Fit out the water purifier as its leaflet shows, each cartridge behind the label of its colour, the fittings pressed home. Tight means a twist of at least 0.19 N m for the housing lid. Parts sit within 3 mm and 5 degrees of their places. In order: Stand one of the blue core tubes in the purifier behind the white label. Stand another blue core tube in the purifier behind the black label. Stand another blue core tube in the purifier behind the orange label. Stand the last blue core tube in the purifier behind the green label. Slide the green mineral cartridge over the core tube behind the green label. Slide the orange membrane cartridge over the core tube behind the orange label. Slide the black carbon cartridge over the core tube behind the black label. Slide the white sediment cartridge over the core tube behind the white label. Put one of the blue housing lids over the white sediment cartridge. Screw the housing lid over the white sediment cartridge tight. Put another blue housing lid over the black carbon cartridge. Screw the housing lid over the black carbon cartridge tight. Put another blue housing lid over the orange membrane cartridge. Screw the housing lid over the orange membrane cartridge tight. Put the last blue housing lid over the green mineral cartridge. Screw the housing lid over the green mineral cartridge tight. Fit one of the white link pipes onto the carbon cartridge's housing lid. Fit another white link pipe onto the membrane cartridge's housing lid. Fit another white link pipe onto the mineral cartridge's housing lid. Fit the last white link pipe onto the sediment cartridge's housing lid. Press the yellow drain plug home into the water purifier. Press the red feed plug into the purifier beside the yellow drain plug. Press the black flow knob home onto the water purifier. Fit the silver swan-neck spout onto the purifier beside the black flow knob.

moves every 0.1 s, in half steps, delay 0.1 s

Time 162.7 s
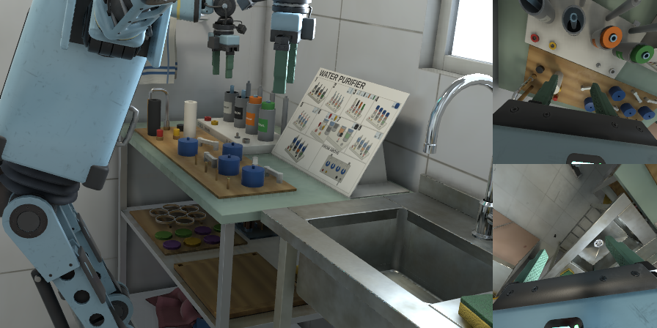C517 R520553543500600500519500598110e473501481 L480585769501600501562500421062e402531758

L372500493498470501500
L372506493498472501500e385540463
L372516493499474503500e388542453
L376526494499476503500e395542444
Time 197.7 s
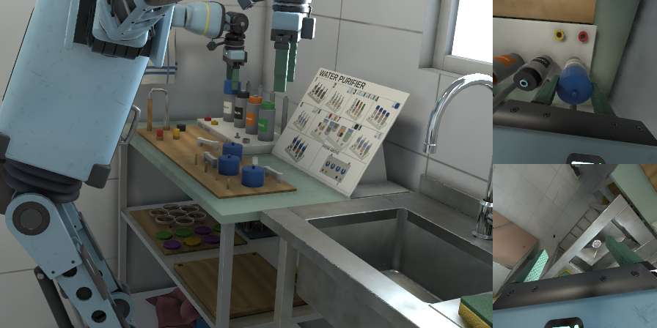C517 R520553547500600500519500598110e473502486 L494602810500600502472498596058e435539760

L502504499498590501500
L502504499500606500500
L502504499501608502500
L502504499501608502500
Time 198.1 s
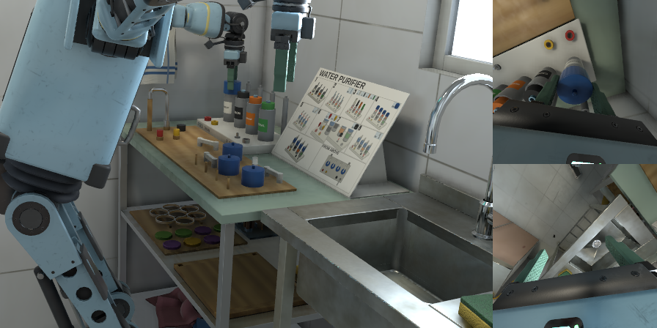C517 R520553547500600500519500598110e473502486 L494602810501600501534499594058e435539760

L502504499501608502500
L502504499501608502500
L502504499501608502500
L502504499501608502500
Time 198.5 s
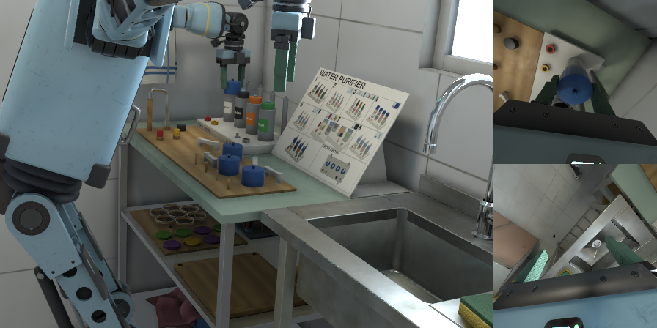C517 R520553547500600500519500598110e473502486 L494602810501600500591499541058e436540759

L502504499501608502500
L502504499503608501500e504494501
L502504499503610501500
L501504497503610501500
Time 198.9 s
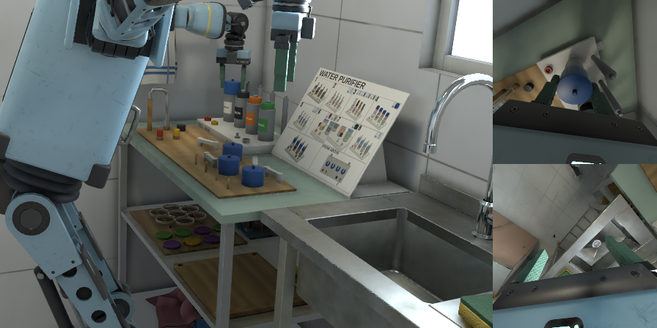C517 R520553547500600500519500598110e473502486 L495602810500600500593499463058e437539759

L501504497503608501500
L501504497501608504500
L501504497503608503500
L501504497503608501500
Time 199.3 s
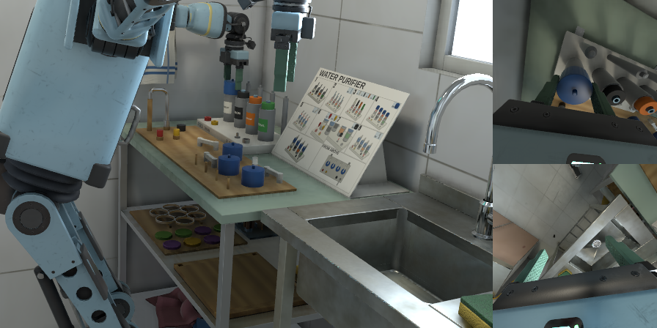C517 R520553547500600500519500598110e473502486 L495602810500600500538500407058e438539759

L499504498503608501500
L499504498503608501500
L499504498503606501500
L499504498503608501500
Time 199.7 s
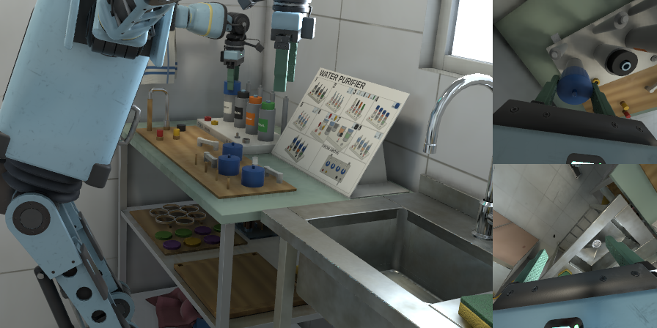C517 R520553547500600500519500598110e473502486 L495602810499600500460499409058e438539759

L499504498503608501500
L500504500503608501500
L500504500503608501500
L500504500503608501500
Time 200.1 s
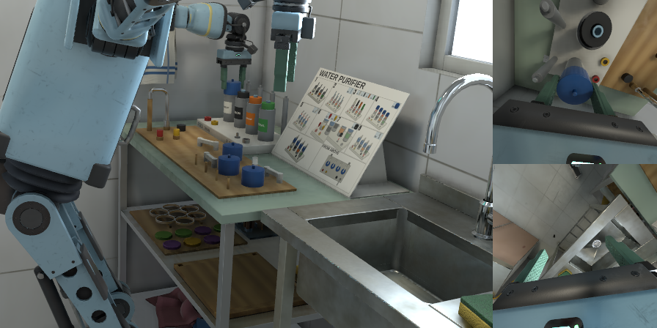C517 R520553547500600500519500598110e473502486 L495603810499600501406499466058e437540759

L500504500500608500500
L500504500500608500500
L500504500501600502500
L500504500501562502500
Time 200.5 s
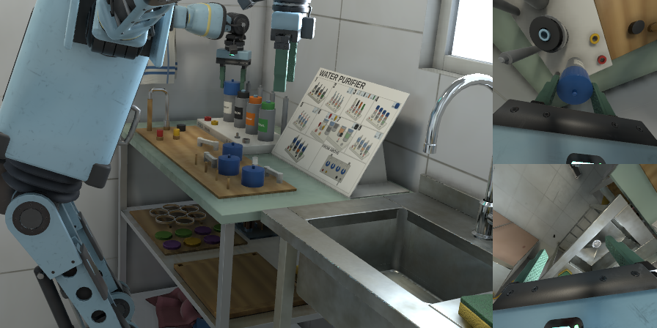C517 R520553547500600500519500598110e473502486 L494603810499600501410499543058e436540759

L500504500502524499500
hold
L500504500501500502500
hold
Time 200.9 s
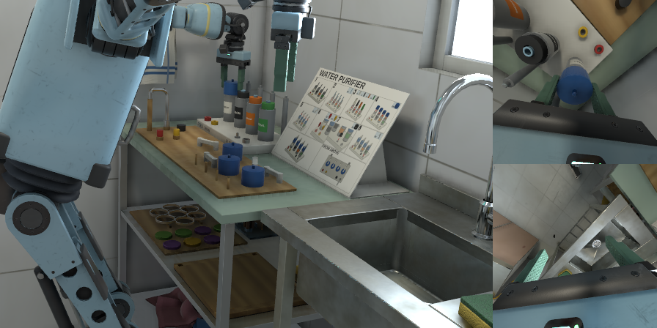C517 R520553547500600500519500598110e473502486 L494603810500600501419499559058e436540759

hold
L500504500501500502518
hold
hold
hold
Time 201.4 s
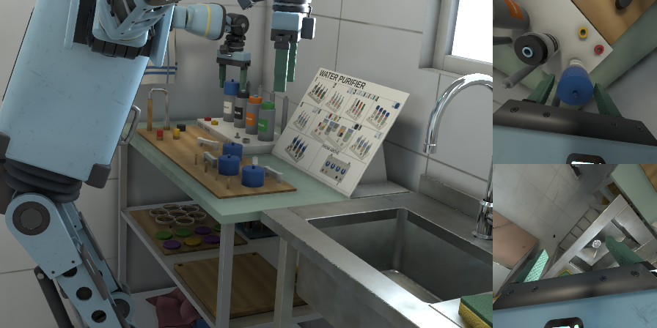C517 R520553547500600500519500598110e473502486 L495603810499600501419499559076e436540759

L500498500500492500500
L500500500500454500500e500492500
L500500500499414498500
L501500502499396498500
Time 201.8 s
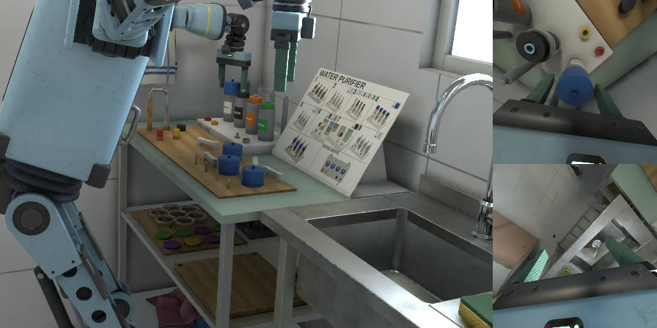C517 R520553547500600500519500598110e473502486 L494603810499600502408498539076e436539759

L500500500500392500500
L500500500500392500500
L502500499499392498500
L500500500499392498500
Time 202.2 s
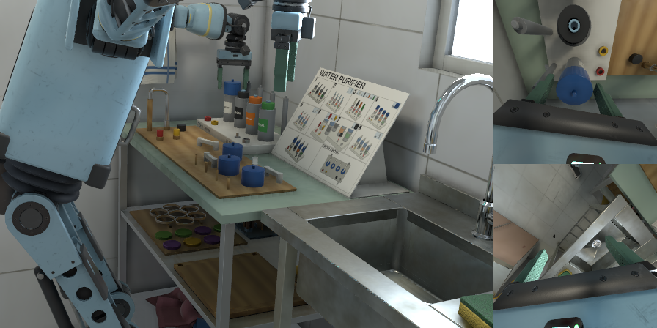C517 R520553547500600500519500598110e473502486 L494603810499600501408499460076e437539759

L500500500500392500500
L500500500500392500500
L502502499500392500500
L500500500500392500500
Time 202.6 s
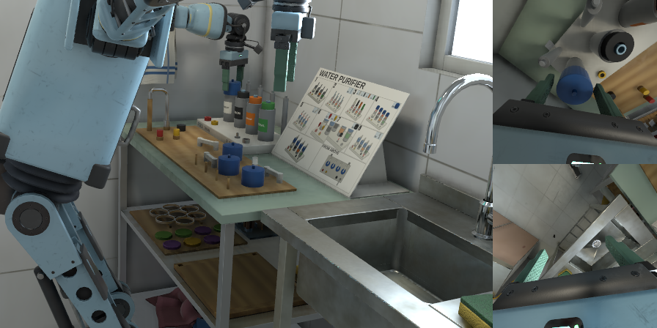C517 R520553547500600500519500598110e473502486 L495603810499600500466500406076e437540759

L500500500499392498500
L500500500499392498500
L500500500500392500500
L500500500500392500500
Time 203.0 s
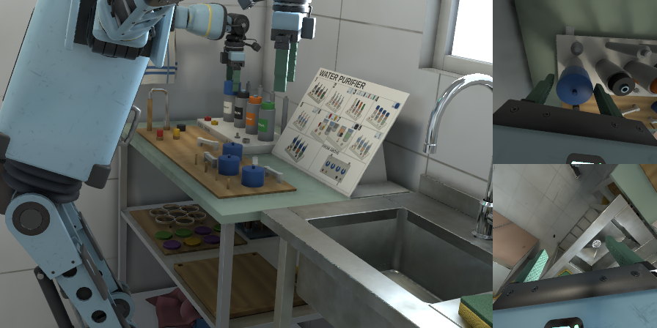C517 R520553547500600500519500598110e473502486 L495603810499600500546500411076e437540759

L500500500500392500500
L500500500500392500500e497494499
L500500500500392500500
L500500500499390498500
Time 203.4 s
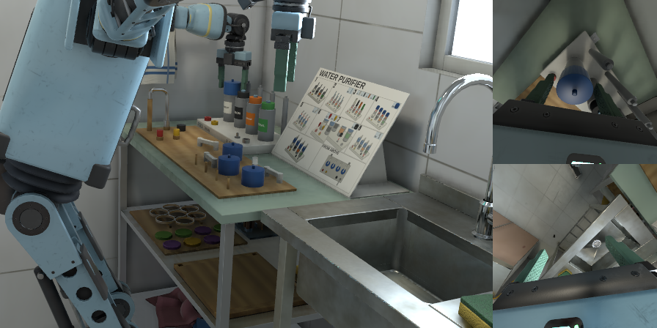C517 R520553547500600500519500598110e473502486 L495603810499600500596501472076e437539759

L500502500499392498500
L500500500500392500500
L500500500500400500471
L500500500500438500500
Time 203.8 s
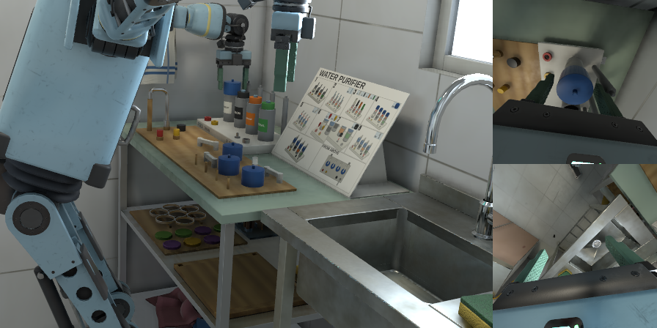C517 R520553547500600500519500598110e473502486 L495603810500600500586500551076e436540759

L500500500500478500500
L500500500500496500500
L500500500500508500500
L500500500500546500500
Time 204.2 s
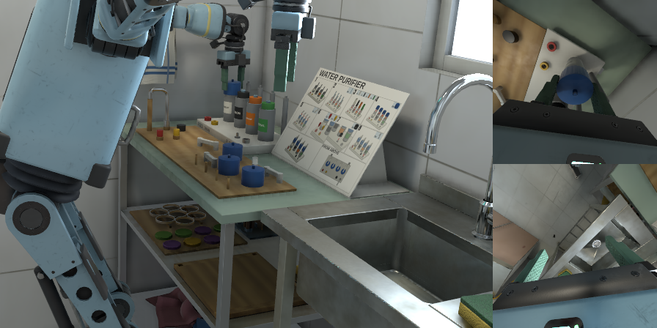C517 R520553547500600500519500598110e473502486 L495603810500600501576499565058e436540759

L500500500500586500500
L500500500500604500500
L500500500501608502500
L500500500501608502500
